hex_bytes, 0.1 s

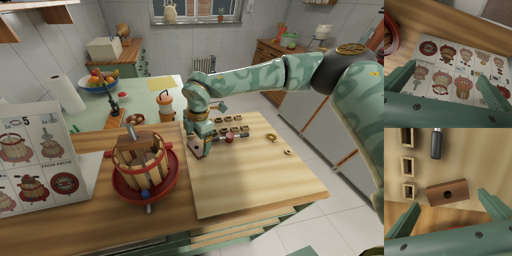R 18 392 343, 0 100 0, 53 0 -85, 103. L -422 177 103, -5 99 16, -96 0 -27, 110. Base. Head -16 43. Camera 1319, 0 69 73, 100 0 0

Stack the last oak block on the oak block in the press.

80080481C800800800105800800800800800800000800800800800800
